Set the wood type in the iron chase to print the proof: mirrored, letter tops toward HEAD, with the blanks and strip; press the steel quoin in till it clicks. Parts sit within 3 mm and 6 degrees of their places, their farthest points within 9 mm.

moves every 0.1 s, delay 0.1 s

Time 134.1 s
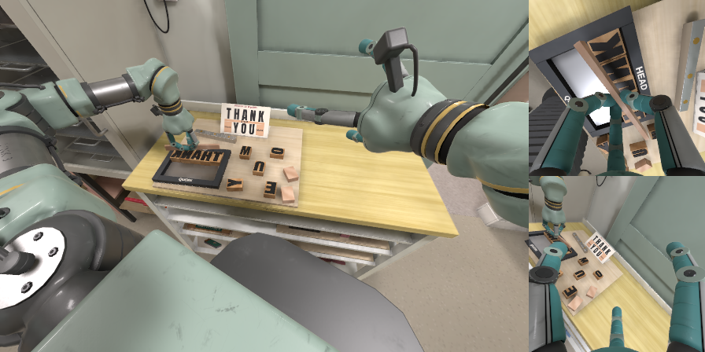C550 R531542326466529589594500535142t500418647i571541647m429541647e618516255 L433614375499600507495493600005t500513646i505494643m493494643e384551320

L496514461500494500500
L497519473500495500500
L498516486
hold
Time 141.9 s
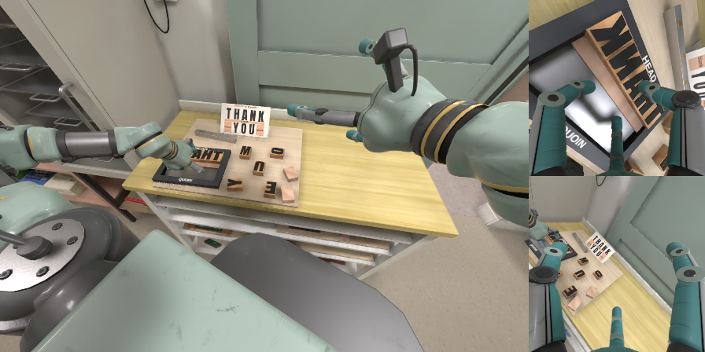C550 R531542326466529589594500535142t500418647i571541647m429541647e618516256 L434626372507586551512448585069t500542646i537478647m463479646e374553305

hold
L501500501
L501500502
L501501504
L501500505
L501498504
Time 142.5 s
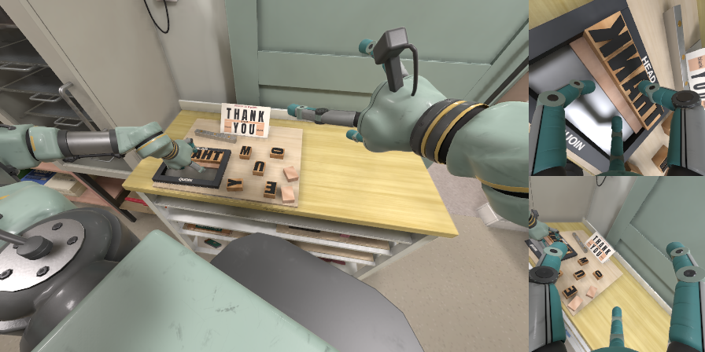C550 R531542326466529589594500535142t500418647i571541647m429541647e618516256 L435626373507586551512448585069t500542646i537478647m463479646e375553306

L501497503
L501495501
L500494500
L500493499
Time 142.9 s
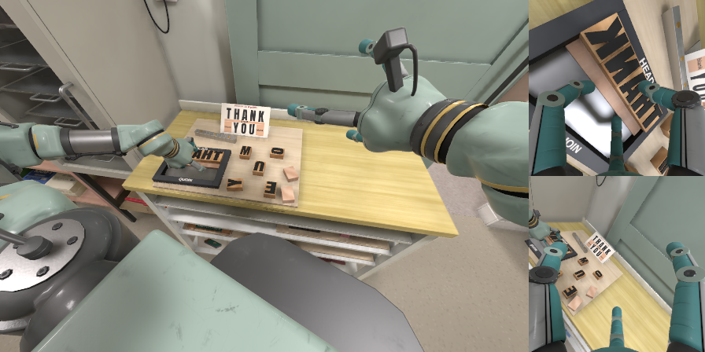C550 R531542326466529589594500535142t500418647i571541647m429541647e618516256 L435626374507586551512449585070t500542646i537477647m463477646e375553307

L500492499i500502499
L501493500m500502500
L501493501
L501494502i500502500m500502500
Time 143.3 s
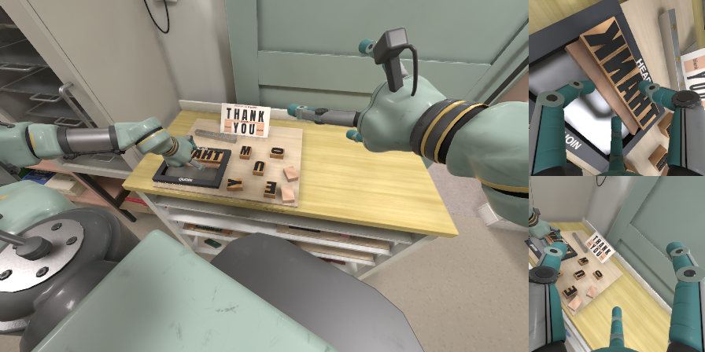C550 R531542326466529589594500535142t500418647i571541647m429541647e618516256 L435624374507586551512448585070t500542646i537478646m463478647e375553306

L501494502
L501495503i500500501m500502500
L501496503
L501496504i500499500m501500500
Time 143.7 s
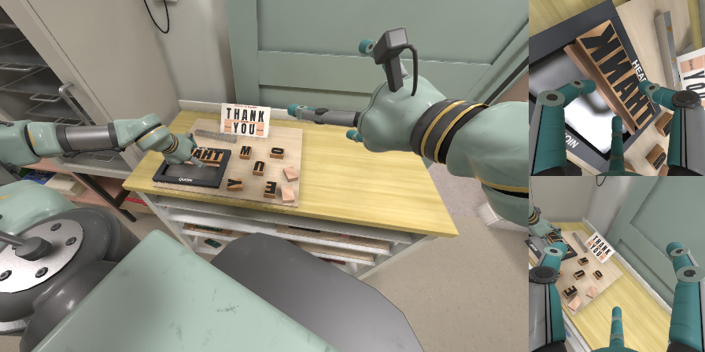C550 R531542326466529589594500535142t500418647i571541647m429541647e618516256 L435623375507586551512448585069t500542646i537479647m463479647e375553307

L501497503
L501497504
L501497504
L501497504
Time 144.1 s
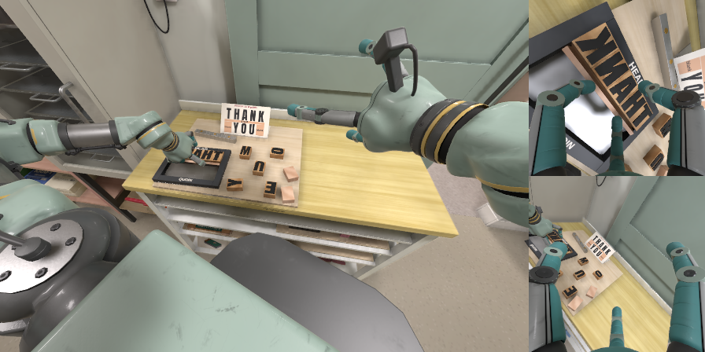C550 R531542326466529589594500535142t500418647i571541647m429541647e618516256 L435622377507586551512448585069t500542646i537479646m463479646e375553308

L501496504
L500493502
L500489500
L500490499
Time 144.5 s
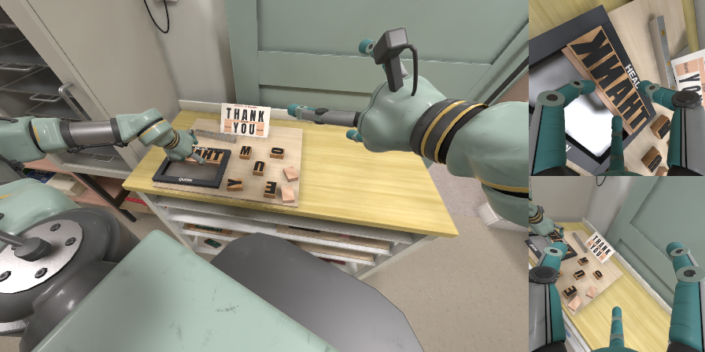C550 R531542326466529589594500535142t500418647i571541647m429541647e618516255 L435621378507586551512448585069t500542646i537479646m463479646e376553308

L501493498
hold
hold
hold
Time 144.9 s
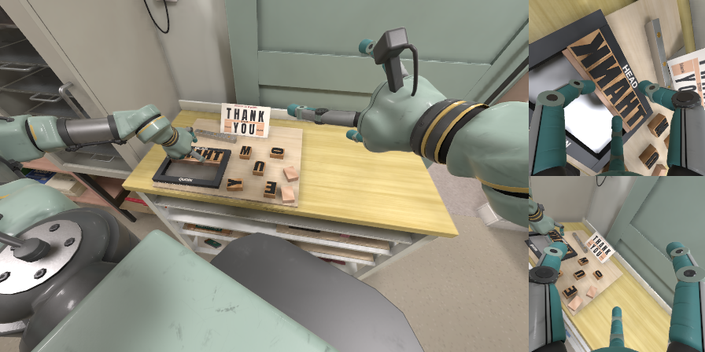C550 R531542326466529589594500535142t500418647i571541647m429541647e618516255 L435619378507586551512448585069t500542646i537479646m463479646e375553308

L504490497500504500500
L510483495499508500500
L522479490499514500500
L534481485498518501500
L545486480498521501500
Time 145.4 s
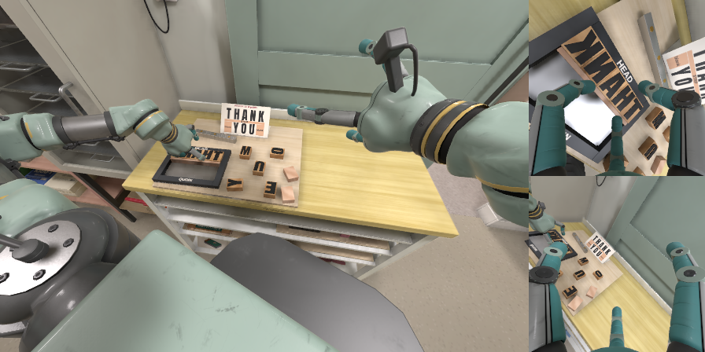C550 R531542326466529589594500535142t500418647i571541647m429541647e618516255 L440615376512586550520449584069t500542646i537479646m463479646e376552308

L550491478497522501500
L553495477497523501500
L553498476497523501500
L553498476498524501500
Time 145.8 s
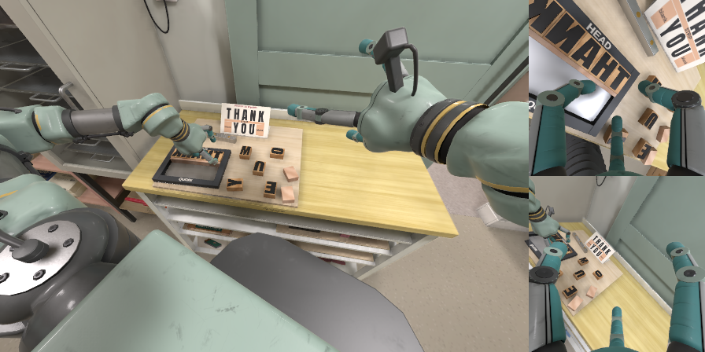C550 R531542326466529589594500535142t500418647i571541647m429541647e618516255 L456612369523588542542452577069t500542646i537479646m463479646e381552316

Re499501501 L553499475498524501500e525497531
L553498476498524501500e529495533
L553498476498523502500e532494535
L552499476498523502500e536495534
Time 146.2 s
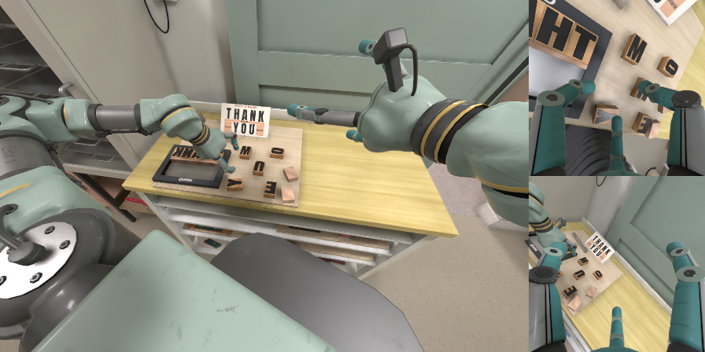C550 R531542326466529589594500535142t500418647i571541647m429541647e618516255 L475612361532589533563455563069t500542646i537479646m463479646e390551327

L552499475499523502500
L552499475499523502500
L553498475499524502500
L553499475499524502500
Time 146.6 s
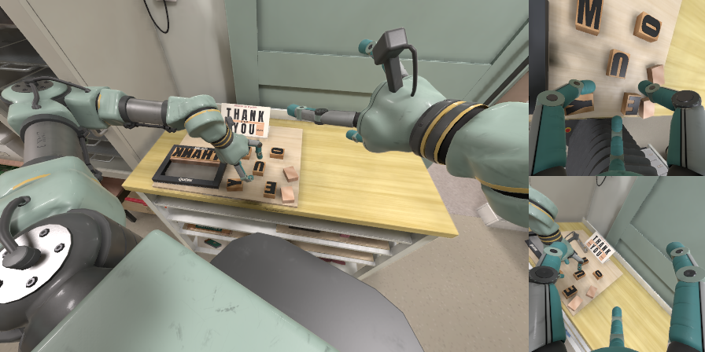C550 R531542326466529589594500535142t500418647i571541647m429541647e618516255 L492612353537590522579457545069t500542646i537479646m463479646e403550338

L553499475499523502500
L551500475499523502500e553496527
L549501476499522502500e553495523
L541504479499519502500
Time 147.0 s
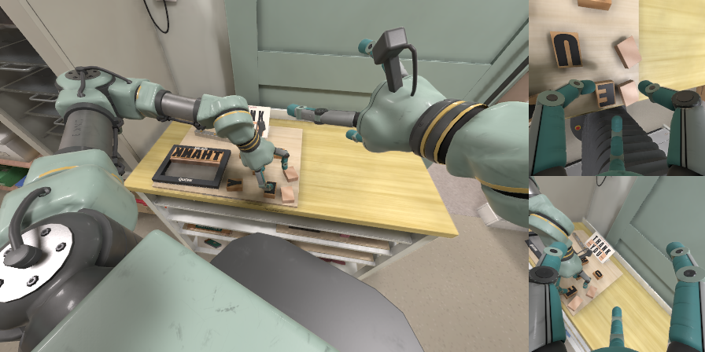C550 R531543326466529589594500535142t500418647i571541647m429541647e618516256 L510613344538592510589460522069t500542646i537479646m463479646e420549347

L532507483500515502500
L519504489500509501500
hold
hold
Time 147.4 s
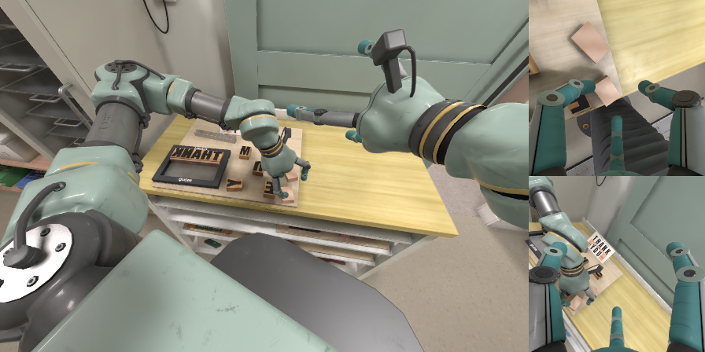C550 R531542326466529589594500535142t500418647i571541647m429541647e617515256 L520615339538593503592462507069t500542646i537479646m463479646e430549350

hold
L500499499
hold
hold
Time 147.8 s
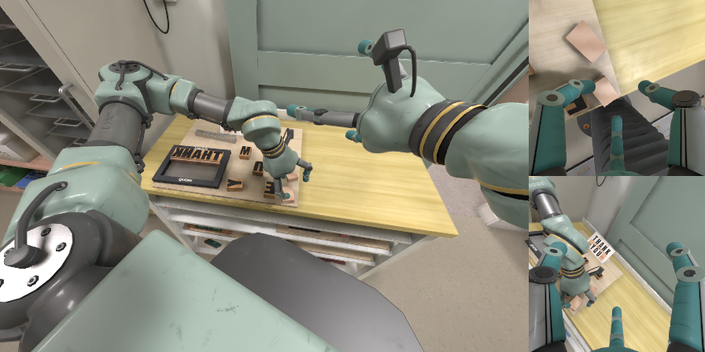C550 R531542326466529589594500535142t500418647i571541647m429541647e617516256 L520615339538593503592462507069t500542646i537479646m463479646e430549350

hold
L500499499
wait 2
L504511499t500502500i501499500m498499500
L507523499
L507531499
L504529500
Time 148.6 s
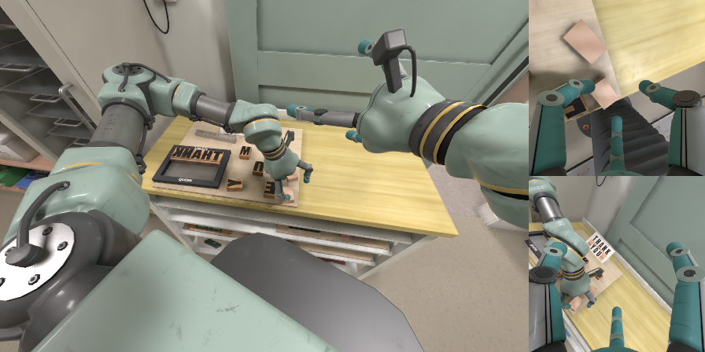C550 R531542326466529589594500535142t500418647i571541647m429541647e618516256 L521620339538593503592462507071t500544646i538478646m462478646e432553351

L502519499
hold
hold
L500499499
